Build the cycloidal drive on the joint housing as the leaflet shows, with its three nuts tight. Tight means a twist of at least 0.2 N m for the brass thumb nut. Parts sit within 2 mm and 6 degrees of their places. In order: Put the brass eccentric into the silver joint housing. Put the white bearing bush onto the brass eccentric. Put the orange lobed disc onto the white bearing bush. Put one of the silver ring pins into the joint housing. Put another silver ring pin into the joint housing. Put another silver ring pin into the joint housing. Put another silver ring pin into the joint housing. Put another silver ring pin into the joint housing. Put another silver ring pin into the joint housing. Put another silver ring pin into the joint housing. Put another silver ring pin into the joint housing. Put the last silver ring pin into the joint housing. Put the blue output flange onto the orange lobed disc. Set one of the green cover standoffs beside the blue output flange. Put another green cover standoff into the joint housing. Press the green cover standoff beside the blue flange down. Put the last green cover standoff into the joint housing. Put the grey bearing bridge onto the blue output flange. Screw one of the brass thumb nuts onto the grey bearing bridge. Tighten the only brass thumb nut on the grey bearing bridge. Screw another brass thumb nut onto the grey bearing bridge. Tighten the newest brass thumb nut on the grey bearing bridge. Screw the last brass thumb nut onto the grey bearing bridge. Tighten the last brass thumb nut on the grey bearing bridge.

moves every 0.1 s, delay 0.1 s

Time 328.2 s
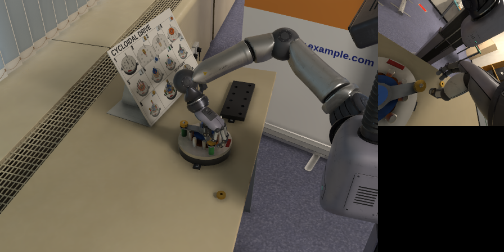C538 R524701482500600500581500441040t512513605i520566606m505565605r492535552e570633513

R509524446500496500500r500499504
R508526446500497500500
R508525452500497500500
R507524460r500500501
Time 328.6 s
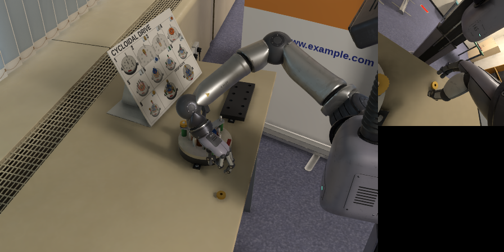C538 R527709465500600500583500444042t512512605i520567606m506567605r492534555e563634508

R505521472499498500500
R503519482
R502512491
hold
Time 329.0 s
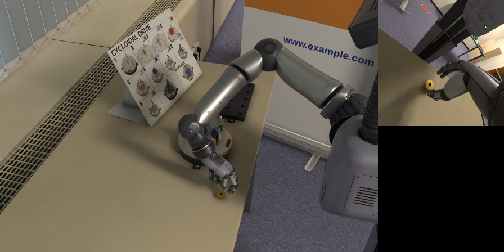C538 R528716458500600499584500446043t512512605i520567606m506567605r492534555e559637505

R501501498
hold
hold
R500506499
R500512499501500500500t501505500i500495500m500496501
